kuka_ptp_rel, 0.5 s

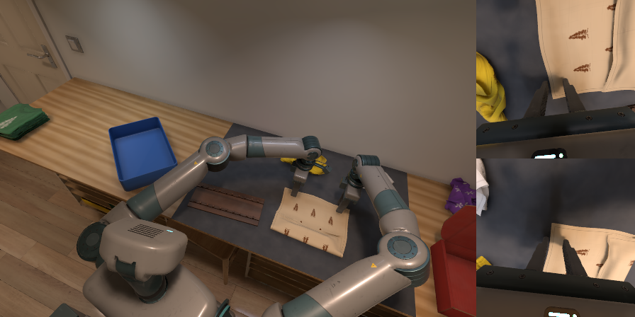R joints 117 36 -124 74 -64 80 -69, 714 -336 925, 0 0 -100, -99 -14 0, 34. L joints 104 -12 -102 47 110 -89 -24, 686 -146 925, 0 0 -100, -99 -15 0, 35. Torso joints 571. Base. Camera -1 -242 1820, 59 33 -74, 52 -85 3

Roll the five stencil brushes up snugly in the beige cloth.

R: PTP_REL {A1 -0.85, A2 0.22, A3 -0.07, A4 0.56, A5 -0.58, A6 -1.00, A7 0.39}
L: PTP_REL {A1 -0.84, A2 0.28, A3 -0.15, A4 0.87, A5 -0.67, A6 0.80, A7 0.53}
